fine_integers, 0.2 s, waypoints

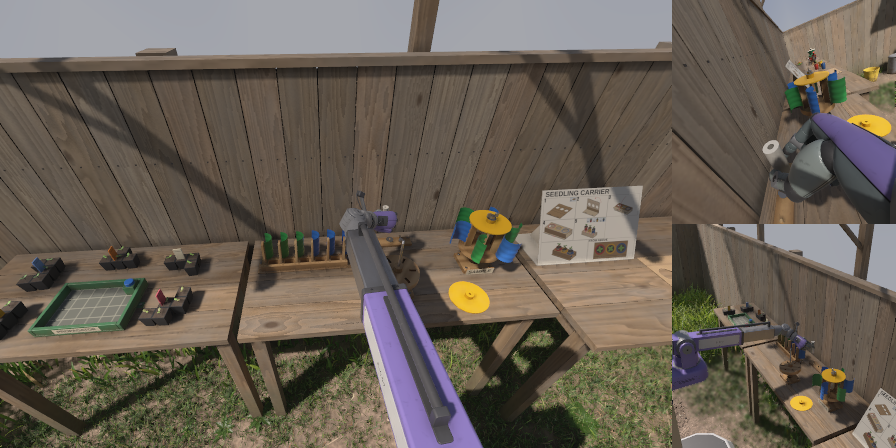R 875 -159 211, 80 -24 -54, -29 -96 -1, 1, tips 15 31 122, 16 61 122, 7 32 70, -8 29 64, -17 31 57. Base. Camera 42 158 875, 77 -12 -63, -15 -99 0
87452,-15911,21058,26197,-3907,14234,90,1515,3062,12202,1592,6078,12198,689,3225,6977,-756,2861,6437,-1708,3104,5669,0,0,0

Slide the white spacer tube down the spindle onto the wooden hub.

83290,-15957,25246,25947,-4444,14084,0,1716,4791,11620,1768,4738,11818,690,3253,6930,-767,2902,6330,-1630,3027,5800,9,-16,-1
